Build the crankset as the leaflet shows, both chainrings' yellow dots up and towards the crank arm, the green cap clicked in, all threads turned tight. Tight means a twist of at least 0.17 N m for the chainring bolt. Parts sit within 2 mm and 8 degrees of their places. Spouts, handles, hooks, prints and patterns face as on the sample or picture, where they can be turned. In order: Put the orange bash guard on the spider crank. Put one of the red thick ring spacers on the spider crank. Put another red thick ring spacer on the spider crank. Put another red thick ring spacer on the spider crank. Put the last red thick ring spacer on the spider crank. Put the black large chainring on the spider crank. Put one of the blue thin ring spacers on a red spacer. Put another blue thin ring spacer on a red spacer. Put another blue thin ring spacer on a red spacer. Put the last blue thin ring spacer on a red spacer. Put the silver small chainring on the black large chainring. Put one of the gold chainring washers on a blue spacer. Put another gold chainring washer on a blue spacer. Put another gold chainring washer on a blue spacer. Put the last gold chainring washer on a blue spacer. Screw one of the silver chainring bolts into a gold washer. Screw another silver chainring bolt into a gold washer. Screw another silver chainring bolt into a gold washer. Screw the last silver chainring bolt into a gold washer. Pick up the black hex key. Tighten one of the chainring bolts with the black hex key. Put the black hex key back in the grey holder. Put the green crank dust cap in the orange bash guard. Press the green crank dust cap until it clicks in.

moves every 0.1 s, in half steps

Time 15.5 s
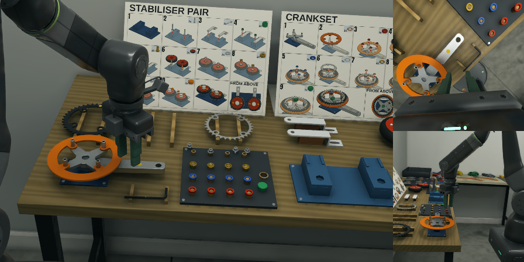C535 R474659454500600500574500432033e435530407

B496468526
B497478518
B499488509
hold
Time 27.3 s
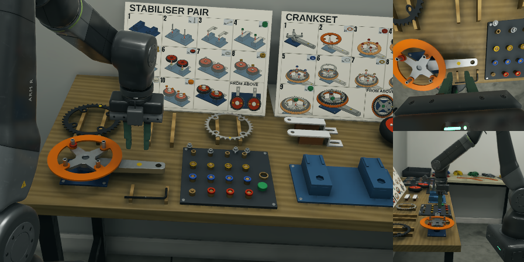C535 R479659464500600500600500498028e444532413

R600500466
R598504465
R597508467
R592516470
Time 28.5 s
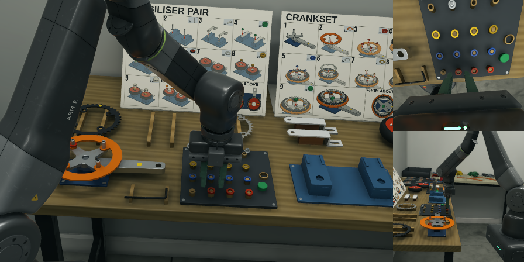C535 R519673452500600500600500498028e470543419

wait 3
R499500497
hold
R499508497
R499516497
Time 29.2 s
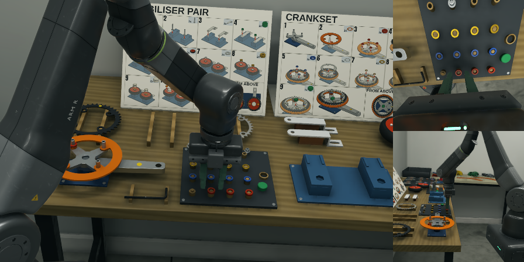C535 R519675452500600500600500498028e470543420

R498520499
R498516499
R498510499
hold
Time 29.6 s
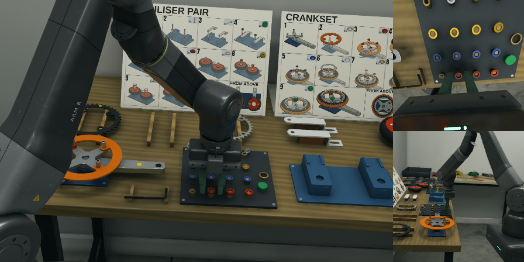C535 R519678452500600500600500498028e472545422

hold
R499498497500500500484
hold
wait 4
R498496499
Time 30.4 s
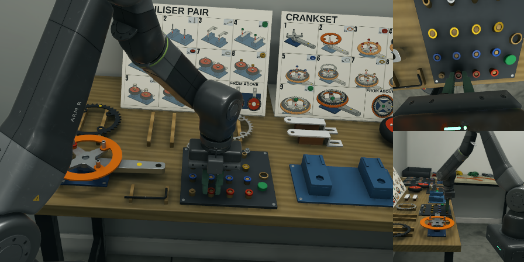C535 R519678452500600500600500498017e472545422

R498486499
R496470499
R484450499
R466434501
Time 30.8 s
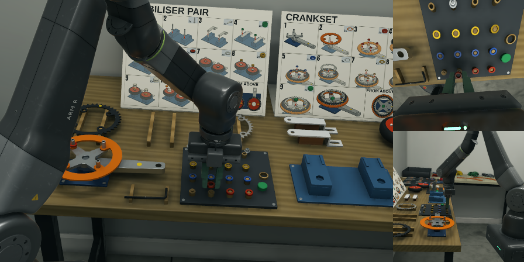C535 R517672452500600500600500498017e468542418

R437438504
R415450508
R403466508
R396478508
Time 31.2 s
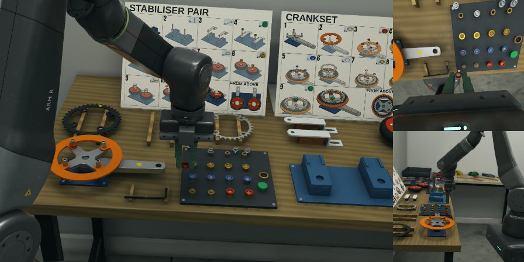C535 R503661453501600500600499498017e455533411

R394488509
R394492509
R394496509
R394498509
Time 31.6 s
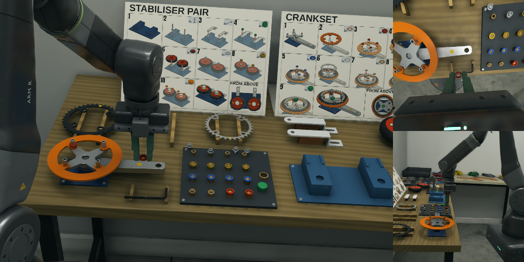C535 R477659456501600500600499498017e442530407

R394500509
R394500509
R394500509
R398500510
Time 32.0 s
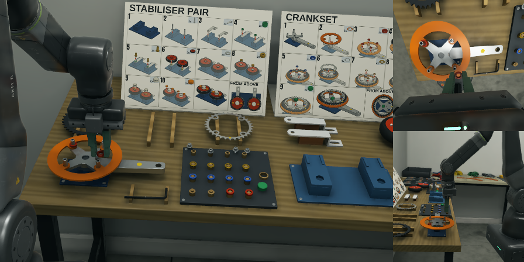C535 R454659458501600500600499498017e432528404

R406504509
R422506508
R450510504
R478514501
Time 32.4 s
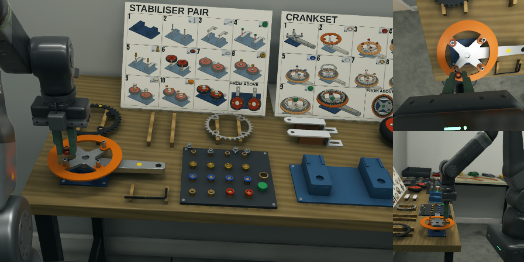C535 R438660459501600500600499498017e426528405

R494510500
hold
R500500500
hold
hold
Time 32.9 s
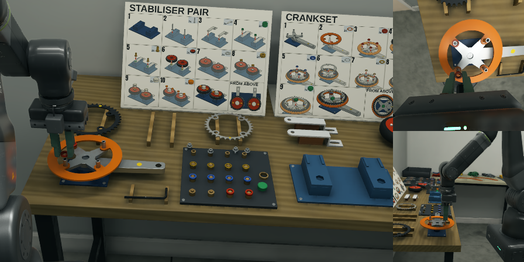C535 R436662460500600500600500498017e426528406

hold
R499506497
R499512497
R501514498
R501512498
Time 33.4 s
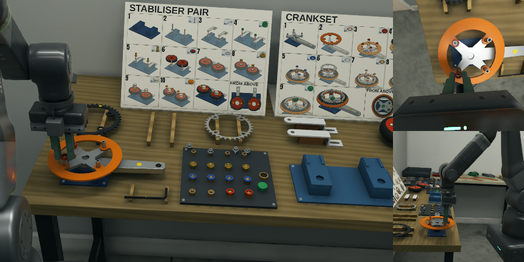C535 R436664459500600500600500498017e425529408

R501514498
R501516498
R501520498
R501518498500500500500
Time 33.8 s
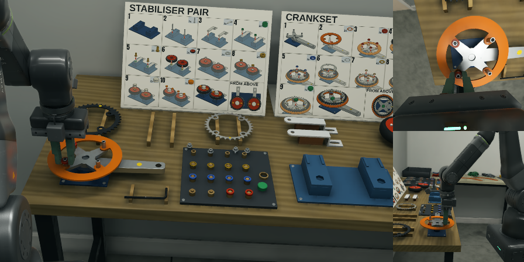C535 R436668459500600500600500498017e425531411

R501510498
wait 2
R501500498500500500510
R501500498500500500508
hold
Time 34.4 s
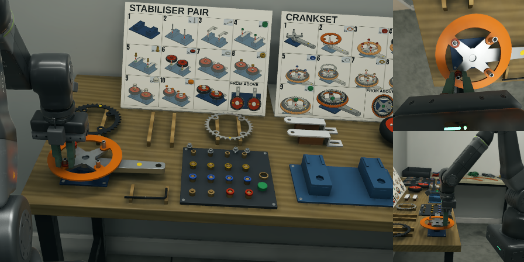C535 R436669459500600500600500498017e425531413

hold
hold
hold
R501496498
R500486500
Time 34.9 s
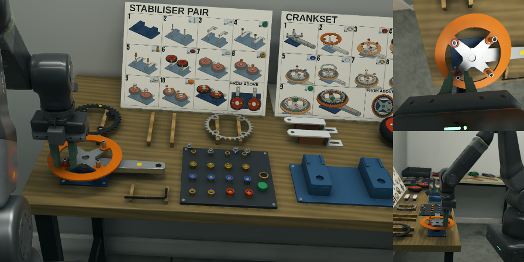C535 R436669459500600500600500498025e425531412

R503472499
R518460497
R540456494500500500503
R570468492
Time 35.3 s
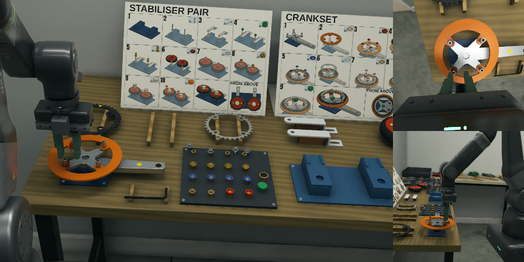C535 R439662459500600500600500498025e428528405

R595482492
R608492492
R611498490
R611500490
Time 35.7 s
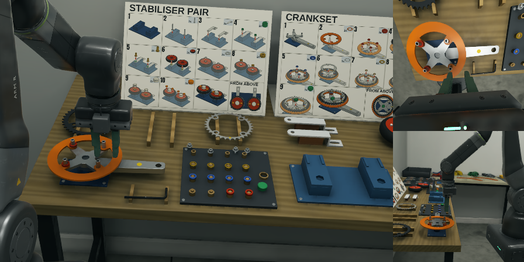C535 R463659457499600500600501498028e436528405

R611500490
R611500489
R611500489
R609502490
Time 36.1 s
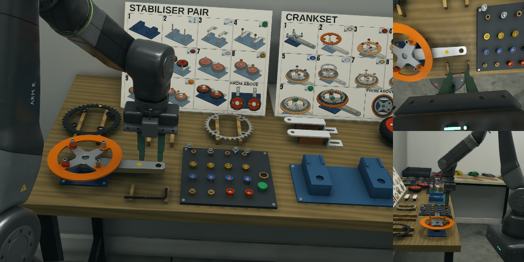C535 R487659455499600500600501498028e448531408

R609502490
R611506490
R609510490
R600518491
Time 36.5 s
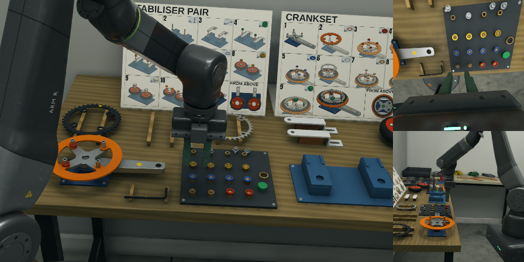C535 R512660453499600500600501498028e461536412

R587528491
R568542493
R548550495
R526542498
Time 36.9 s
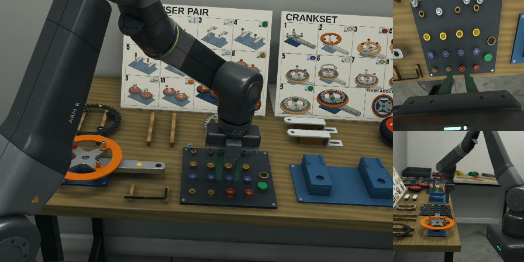C535 R528669452499600500600501498028e473543417

R509530499
R498516499
R496506499
R498500499
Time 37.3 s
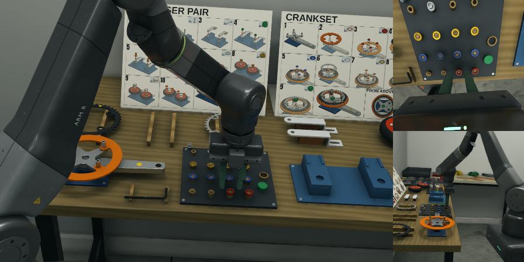C535 R529673452500600500600500498028e476546419

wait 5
R496498499
hold
hold
hold
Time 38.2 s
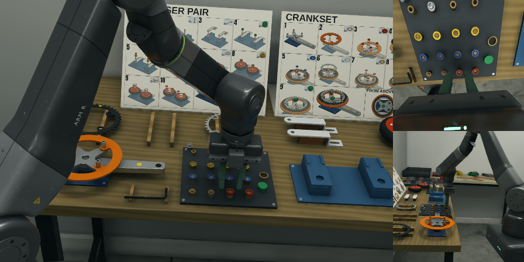C535 R529673452500600500600500498028e476546419

R498506499
R501516498
R501520498
R499518497
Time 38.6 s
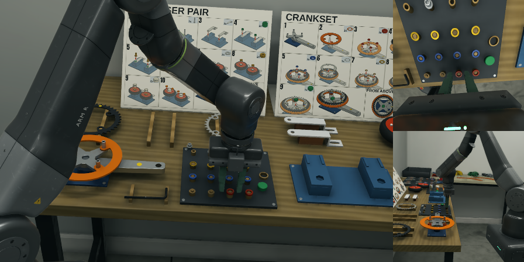C535 R529676452500600500600500498028e477547421

R496510499
hold
hold
R499498497500500500484
hold
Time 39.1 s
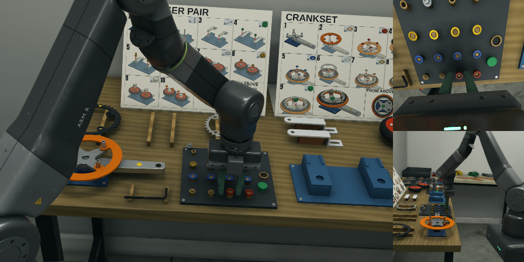C535 R529678452500600500600500498028e478548421

hold
hold
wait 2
R498496499
R498486499
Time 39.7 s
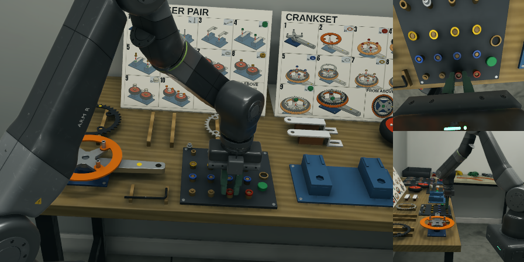C535 R529678451500600500600500498017e478548421

R496474499
R486452504
R472436508
R446438516
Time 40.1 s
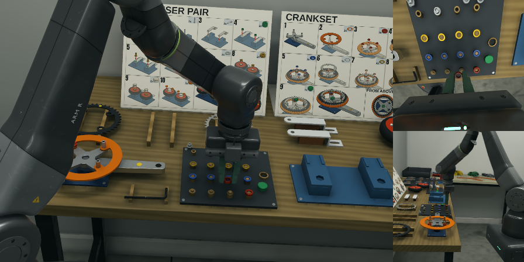C535 R527670452500600500600500498017e472543417

R424450525
R410464531
R406476530
R405486532
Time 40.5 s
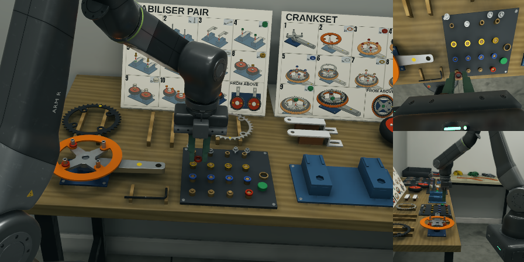C535 R508660459500600500600500498017e459536415

R403492533
R403496533
R403498531
R403498531
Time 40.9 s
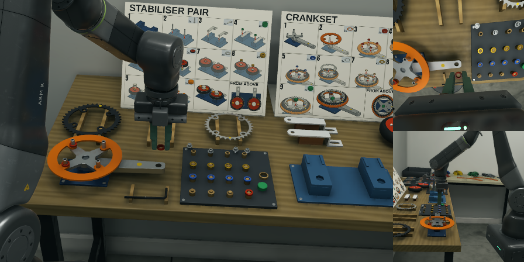C535 R486659467500600500600500498017e448534415

R403498533
R403498533
R406500530
R415504527
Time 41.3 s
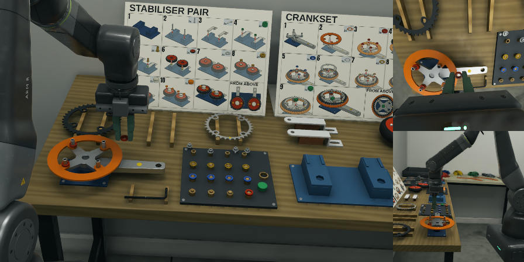C535 R468659473500600500600500498017e438533416

R432506522
R458510513
R482512504
R494508500
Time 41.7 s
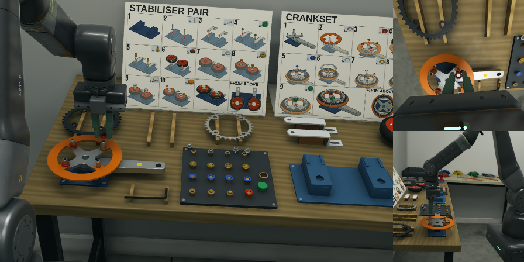C535 R455661477500600500600500498017e434534419

R498502499
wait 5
R501500498
hold
hold
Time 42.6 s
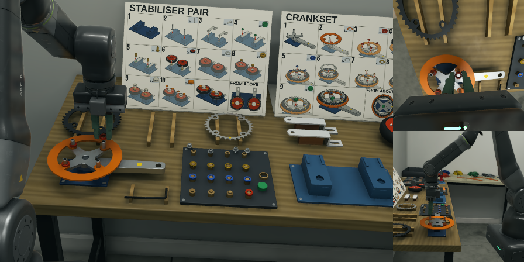C535 R455662478500600500600500498017e434534420

R501498496
hold
R501500498
R498506499
